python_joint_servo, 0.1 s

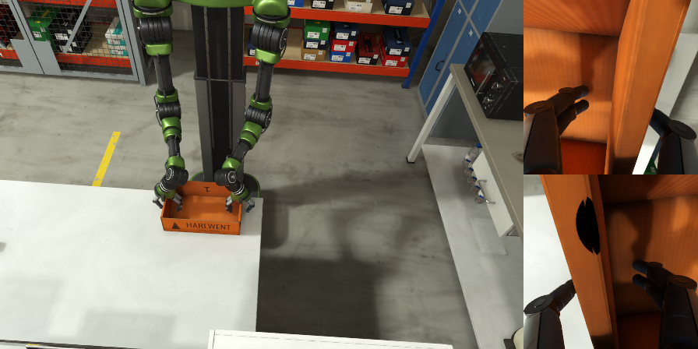R joints -14 3 82 -35 -94 -75, 464 -183 830, 0 6 -100, 1 100 6, 62, tips 0 -40 145, 12 39 147, -12 39 147. L joints -21 4 81 -34 -98 -70, 457 134 831, 0 -6 -100, 0 100 -6, 62, tips 0 40 146, 12 -39 146, -12 -39 147. Torso joints 757. Base. Camera 1489 193 2354, -63 2 -77, -4 100 5
right.servo_j([-0.245, 0.048, 1.435, -0.619, -1.649, -1.312])
right.gripper.move(0.062)
right.move_thumb(0.000, -0.040, 0.145)
right.move_index(0.012, 0.039, 0.147)
right.move_middle(-0.012, 0.039, 0.147)
left.servo_j([-0.369, 0.068, 1.415, -0.601, -1.714, -1.215])
left.gripper.move(0.062)
left.move_thumb(0.000, 0.040, 0.146)
left.move_index(0.012, -0.039, 0.146)
left.move_middle(-0.012, -0.039, 0.147)
torso.move(0.757)
base.move(0.000, 0.000, 0.000)

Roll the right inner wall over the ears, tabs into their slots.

right.servo_j([-0.246, 0.028, 1.597, -0.633, -1.765, -1.395])
right.move_thumb(0.000, -0.041, 0.145)
left.servo_j([-0.370, 0.046, 1.578, -0.620, -1.832, -1.299])
torso.move(0.758)
